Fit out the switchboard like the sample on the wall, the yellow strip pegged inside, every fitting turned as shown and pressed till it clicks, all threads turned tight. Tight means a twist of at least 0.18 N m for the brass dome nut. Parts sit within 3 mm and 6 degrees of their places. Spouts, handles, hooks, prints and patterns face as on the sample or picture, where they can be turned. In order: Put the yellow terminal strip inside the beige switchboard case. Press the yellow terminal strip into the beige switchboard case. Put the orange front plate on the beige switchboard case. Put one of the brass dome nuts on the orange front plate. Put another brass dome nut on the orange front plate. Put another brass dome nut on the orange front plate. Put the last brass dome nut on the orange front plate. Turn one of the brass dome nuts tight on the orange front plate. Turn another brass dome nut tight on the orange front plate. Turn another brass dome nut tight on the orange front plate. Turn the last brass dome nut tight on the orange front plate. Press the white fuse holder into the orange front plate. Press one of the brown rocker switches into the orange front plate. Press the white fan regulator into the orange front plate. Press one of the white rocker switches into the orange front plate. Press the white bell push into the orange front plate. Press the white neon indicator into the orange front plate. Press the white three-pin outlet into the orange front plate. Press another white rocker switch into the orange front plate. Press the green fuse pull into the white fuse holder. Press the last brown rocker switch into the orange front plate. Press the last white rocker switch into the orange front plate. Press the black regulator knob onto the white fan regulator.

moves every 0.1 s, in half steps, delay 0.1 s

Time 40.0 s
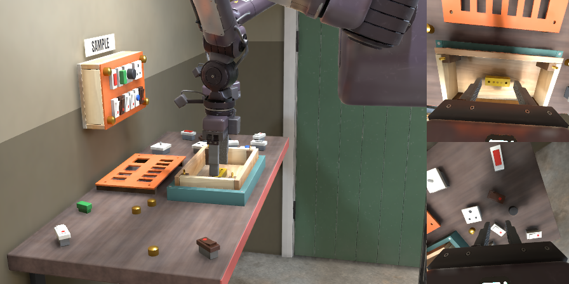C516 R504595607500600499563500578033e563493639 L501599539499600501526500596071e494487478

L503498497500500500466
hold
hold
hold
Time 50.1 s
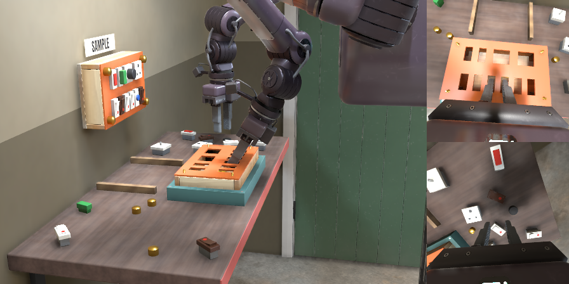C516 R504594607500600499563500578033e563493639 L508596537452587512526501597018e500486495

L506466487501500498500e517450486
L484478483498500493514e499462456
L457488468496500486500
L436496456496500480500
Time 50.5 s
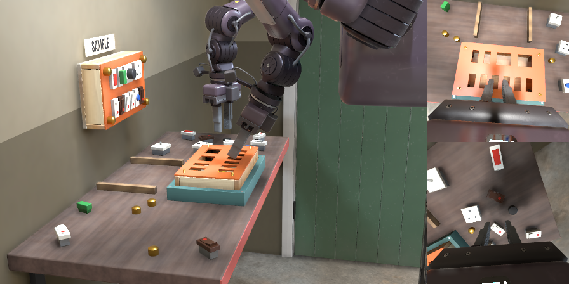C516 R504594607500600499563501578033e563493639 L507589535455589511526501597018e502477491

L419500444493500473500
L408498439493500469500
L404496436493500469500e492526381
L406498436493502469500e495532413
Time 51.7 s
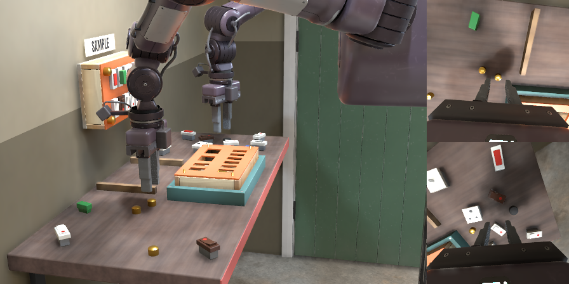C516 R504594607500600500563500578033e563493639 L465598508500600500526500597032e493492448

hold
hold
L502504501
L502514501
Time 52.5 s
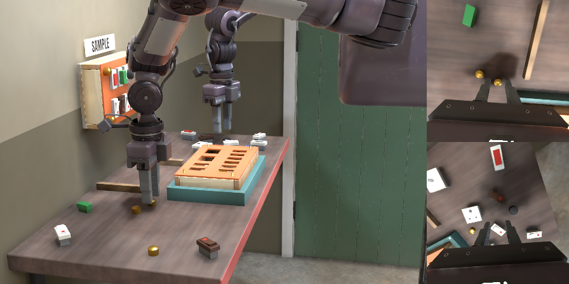C516 R504594607500600500563500578033e563493639 L465604508500600500526500597032e492495450

L502508499
hold
hold
L502498499500500500482
hold
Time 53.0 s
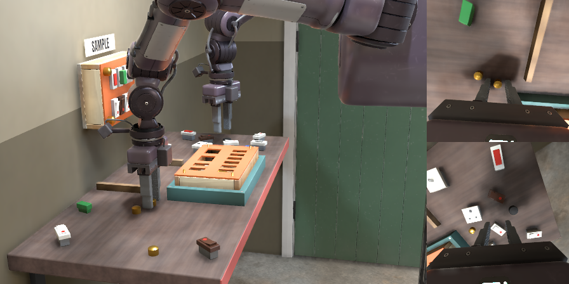C516 R504594607500600500563500578033e563493639 L465606508500600500526500597032e492497450

hold
hold
hold
hold
L508486494500500500496
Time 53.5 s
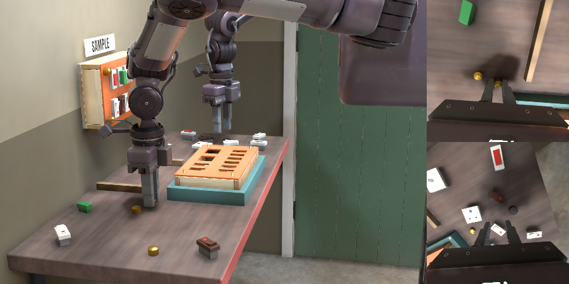C516 R504594607500600500563500578033e563493639 L465606508500600500526500597017e492497451

L517470491
L530448490
L544432492
L551434505
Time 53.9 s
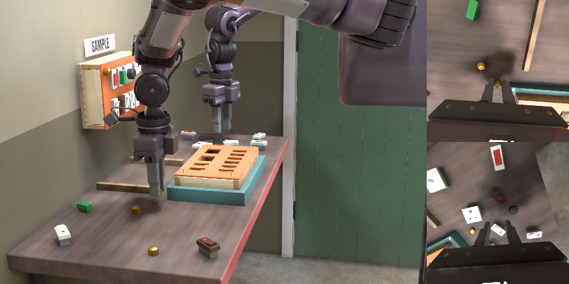C516 R504594607500600500563500578033e563493639 L470598507500600500526500597017e494493447

L554448521500500500500e507470504
L554472541
L550490563
L546498585
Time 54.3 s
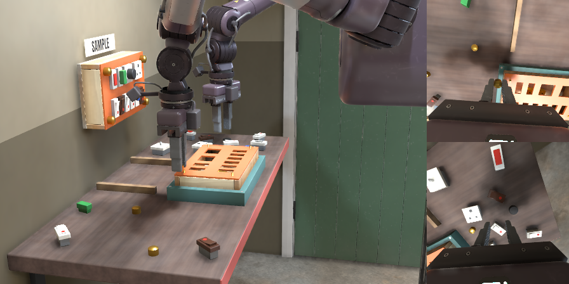C516 R504594606500600500563500578033e563493639 L482589513500600500526500597017e495487446

L542498602
L540498625e493508621
L535498642e505510637
L530498645e517516639
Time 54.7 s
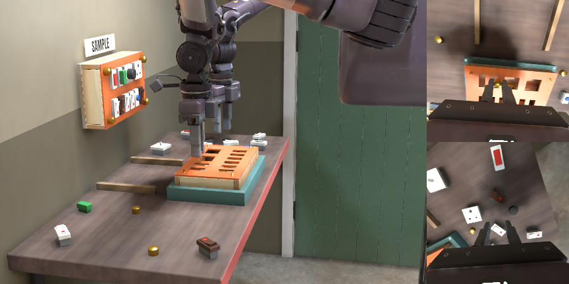C516 R504594607500600500563500578033e563493639 L490589538500600500526500597017e493488467

L523500632e527518625
L515498596
L509498559
L503498524
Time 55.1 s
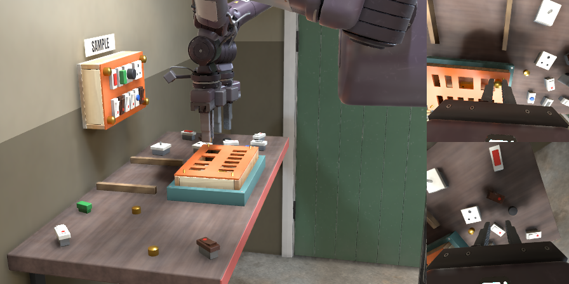C516 R504595607500600499563501578033e563493639 L495589564500600499526500597017e498491493

hold
hold
L501498498
hold
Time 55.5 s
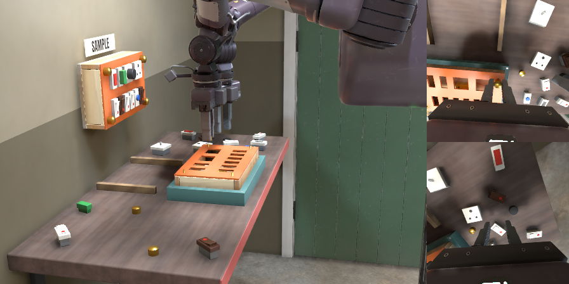C516 R504594606500600500563500578033e563493639 L495589566500600500526500597017e499492496

L502502499
L501506496
L501508496
L501510496
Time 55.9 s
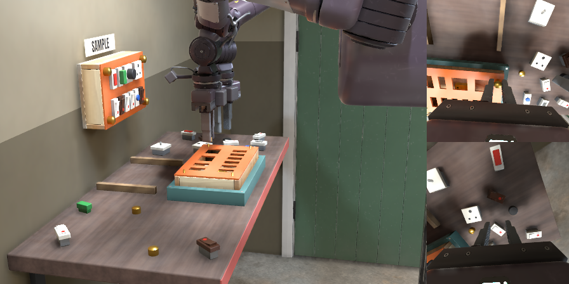C516 R504594607500600499563501578033e563493639 L495590566500600500526500597017e499492497

L501510496
L503508497
L502506499
L501504498
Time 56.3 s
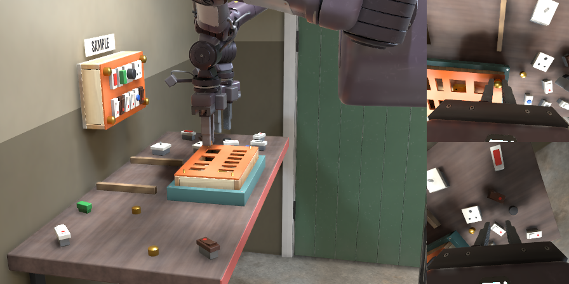C516 R504594607500600499563500578033e563493639 L495592566500600500526500597017e499493497

L501502498
hold
hold
L501502498500500500510
L501502498500500500509
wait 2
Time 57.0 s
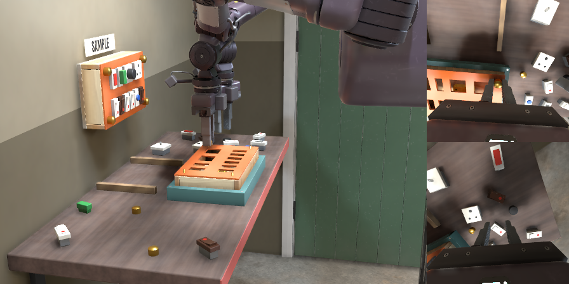C516 R504594607500600500563500578033e563493639 L495592566500600500526500597017e499494498

hold
hold
hold
hold
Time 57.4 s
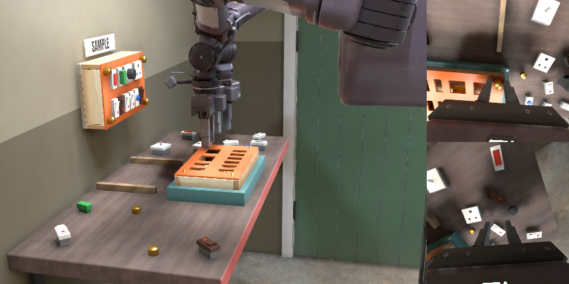C516 R504595607500600499563500578033e563493639 L494593567500600500526500597026e499494498

hold
L501488496
R501498498502500501500 L502476492
L502466471
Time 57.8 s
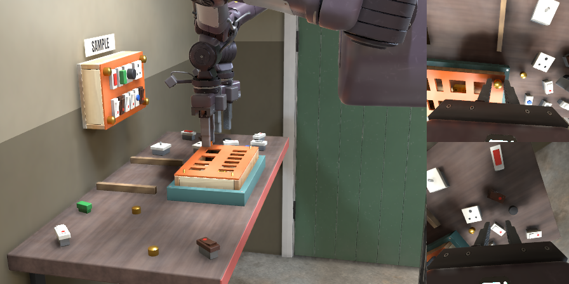C516 R504594607500600500563500578033e563493639 L495592566500600500526500597026e499493497

L502464444500500500506
L498474410
L494490381
L487498369e483486384
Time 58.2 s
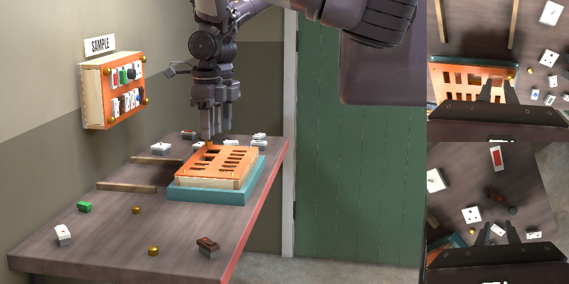C516 R504594607500600500563500578033e563493639 L494585555500600500526500597026e496489485

L481500367e494486381
L477500376e502492388
L471500387e510496398
L463498399e515498415
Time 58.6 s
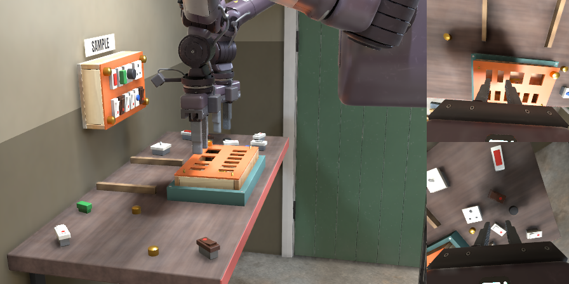C516 R504594606500600500563500578033e563493639 L490585527500600501526500597032e494486458

L457500412e517502430
L449500426e514504446
L443504439e510504466
L437516452
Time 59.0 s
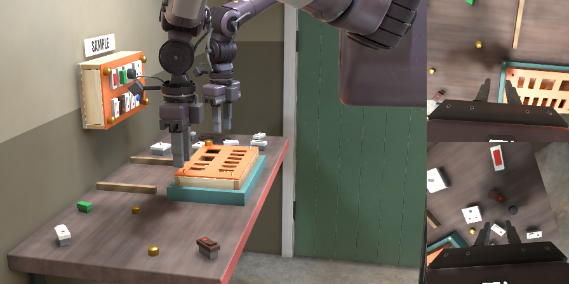C516 R504594607500600500563500578033e563493639 L480585507500600500526500597032e497486441

L431530465
L435542479
L443548489
L459538496e484536518
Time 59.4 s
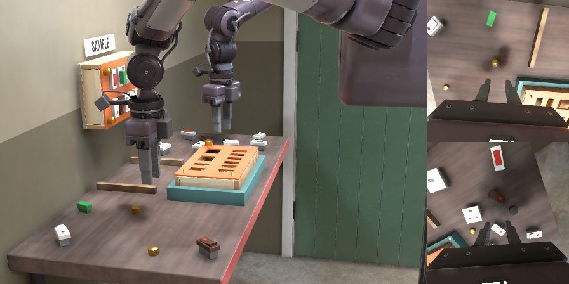C516 R504594607500600500563500578033e563493639 L465591499501600500526500597032e497489440

L477522499e488532511
L490510497
hold
hold
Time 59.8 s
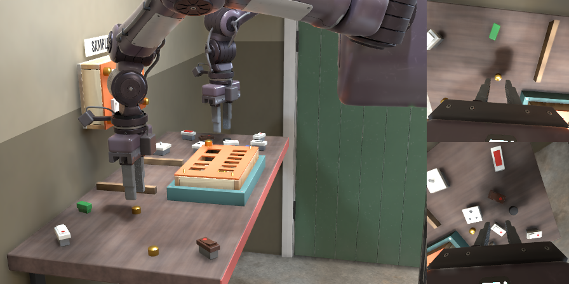C516 R504594607500600500563500578033e563493639 L459598499500600500526500597032e494495442

L502498501
hold
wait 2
L504498501
R502500501
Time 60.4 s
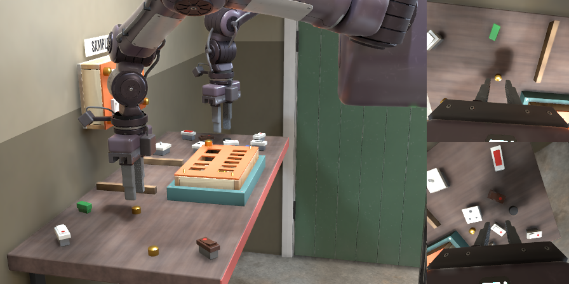C516 R504594607500600500563500578033e563493639 L459598499500600500526500597032e494495442

hold
hold
R502498499
L501502498
L501510498
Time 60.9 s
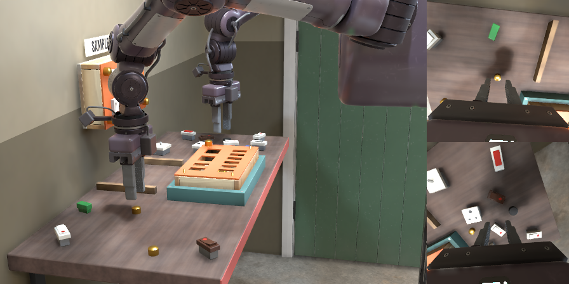C516 R504595607500600500563500578033e563493639 L459598499500600500526500597032e494495442

L502522499
L502532499
L502534499
L501526498
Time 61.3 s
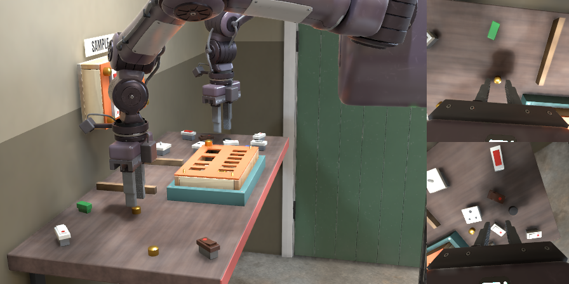C516 R504595607500600500563500578033e563493639 L459602499500600500526500597032e494497443

L502514499
hold
hold
L502498499500500500482
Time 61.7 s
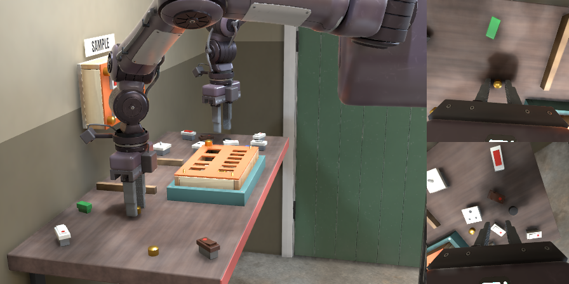C516 R504594607500600500563500578033e563493639 L459606499500600500526500597032e493499444

hold
hold
hold
hold
hold
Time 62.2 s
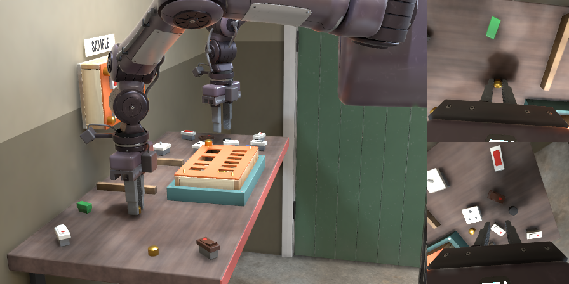C516 R504595607500600500563500578033e563493639 L459606499500600500526500597017e493499444

L502498499500500500496
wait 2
R500498487 L512488502
R495498474 L527472506
R491498453 L552450514
R486498435 L576434519
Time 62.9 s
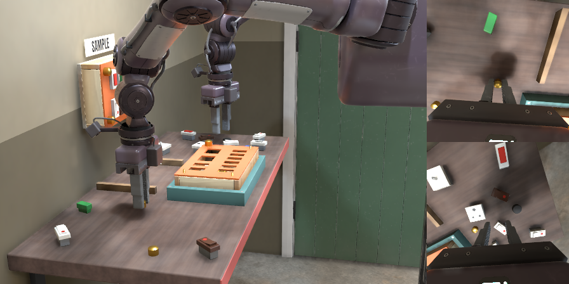C516 R503594603500600500563500578033e561493638 L463602500500600500526500597017e494498443

R483502424 L595434524e512464489
R484508426 L607446528
R486512448 L612468530
R492514470 L612486530
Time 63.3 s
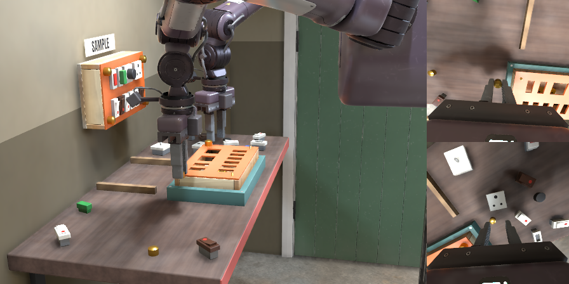C516 R499596587500600501563500578033e551494632 L484589506499600500526500597017e496491439

R498508487 L601496526
L585498523
L560500516
L535500508e495496515
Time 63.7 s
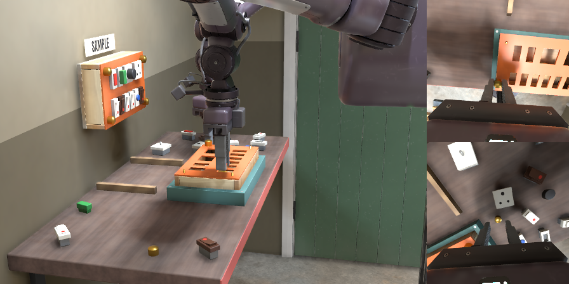C516 R498598585500600500563500578033e547495629 L504588511500600500526500597017e495491444

R501498498 L518500503
hold
hold
hold
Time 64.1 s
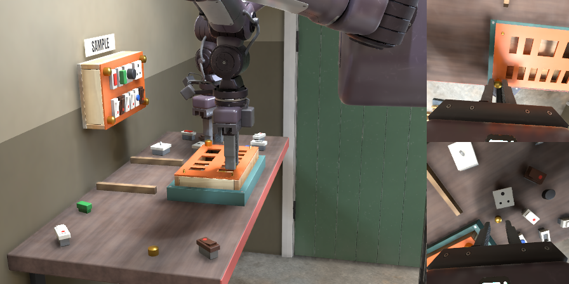C516 R498597585500600500563500578033e547495629 L507589512500600500526500597017e494490446

R502506501 L502502501
R502516501 L502506501
R502528499e488512492 L502508501
R502534499e488512492 L502510499
R502530501 L501510498
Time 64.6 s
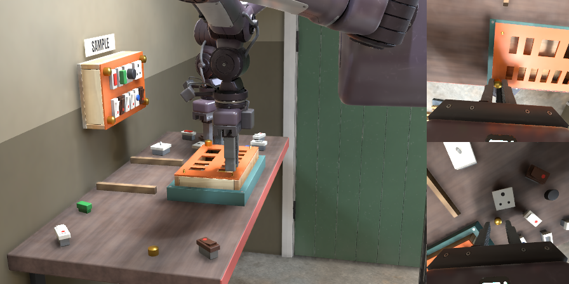C516 R498601585500600500563500578033e546496629 L507590512500600500526500597017e494491447

R502520499500500500481 L501508498
R502508499 L502506499
L502504501
L502502501
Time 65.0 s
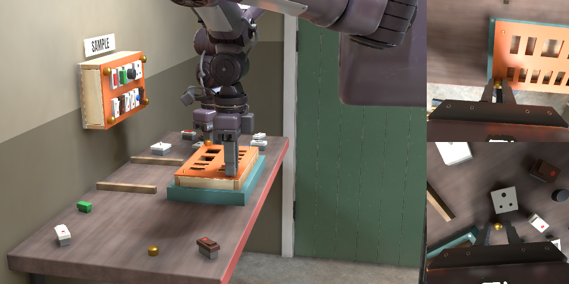C516 R498606585500600500563500578033e545498628 L507592512500600500526500597017e494492447

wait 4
R502500499500500500496
hold
hold
L502502501500500500510
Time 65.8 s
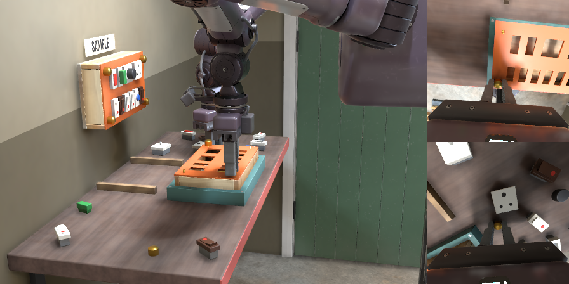C516 R498606585500600500563500578017e545499628 L507592512500600500526500597017e494492447

L502502501500500500509
hold
hold
L502500499
R502500501
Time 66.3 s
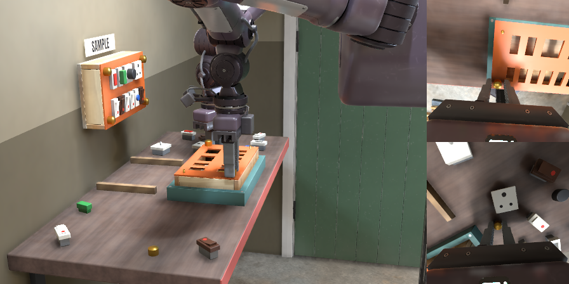C516 R498606585500600500563500578017e545498628 L507592512500600500526500597026e493493447

hold
hold
R503486497500490500500 L501488498
R506470493500476500500 L499474496500498500500
R512448487500456500500 L493466483500490500500
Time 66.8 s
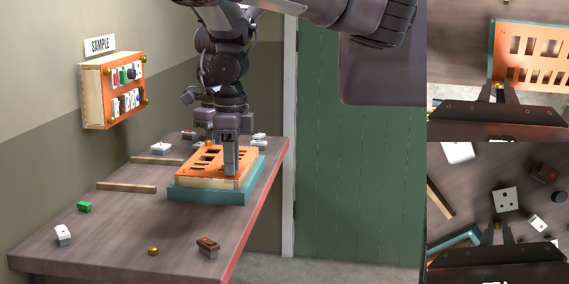C516 R498604585500600500558500581017e545498628 L507591512500600499526500597026e494492447

R516430482500436500500 L483464468502480501506
R520432475500420500500e511450493 L469476443502464501500
R523446473500408500500e507454490 L457492422500450500500
R523470473500404500500e502468488 L446500409498442499500
